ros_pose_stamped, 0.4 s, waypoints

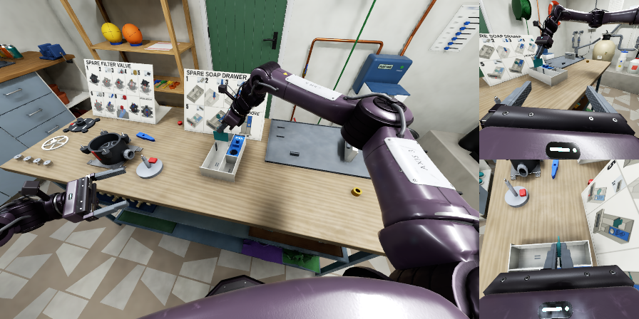R 680 -43 138, 27 56 -79, 90 -43 0, 7. L 456 278 137, 27 -96 -7, -96 -26 -11, 110. Base. Camera 133 -13 544, 66 -13 -74, -20 -98 0
right_pose: {position: {x: 0.6797, y: -0.0425, z: 0.1379}, orientation: {x: -0.799, y: -0.505, z: -0.276, w: 0.173}}
right_gripper: {position: 0.0068}
left_pose: {position: {x: 0.4561, y: 0.2780, z: 0.1369}, orientation: {x: 0.558, y: -0.473, z: 0.564, w: 0.383}}
left_gripper: {position: 0.1100}
base: {forward: 0.0000, left: 0.0000, turn_left: 0.000}

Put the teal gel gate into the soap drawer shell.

right_pose: {position: {x: 0.6777, y: -0.0425, z: 0.1169}, orientation: {x: -0.801, y: -0.502, z: -0.277, w: 0.172}}
right_gripper: {position: 0.0000}
left_pose: {position: {x: 0.4561, y: 0.2778, z: 0.1370}, orientation: {x: 0.558, y: -0.473, z: 0.564, w: 0.382}}
base: {forward: 0.0001, left: 0.0000, turn_left: 0.000}
